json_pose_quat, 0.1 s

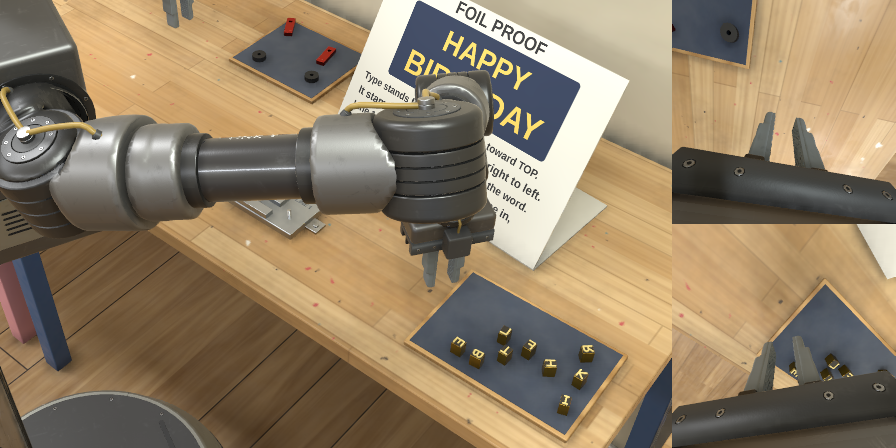R 516 -322 82, 0 0 -100, 98 -21 0, 23. L 403 361 119, 0 0 -100, -91 -41 0, 23. Base. Camera -10 -1035 1055, 32 63 -71, 89 -45 1
{"right": {"position": [0.516, -0.322, 0.082], "rotation": [0.001, -0.777, -0.629, 0.000], "gripper": 0.023}, "left": {"position": [0.403, 0.361, 0.119], "rotation": [0.001, 0.838, -0.545, 0.000], "gripper": 0.023}, "base": [0.000, 0.000, 0.000]}

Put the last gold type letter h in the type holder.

{"right": {"position": [0.545, -0.387, 0.073], "rotation": [0.001, -0.812, -0.584, 0.000]}, "left": {"rotation": [0.001, 0.838, -0.545, -0.001]}}
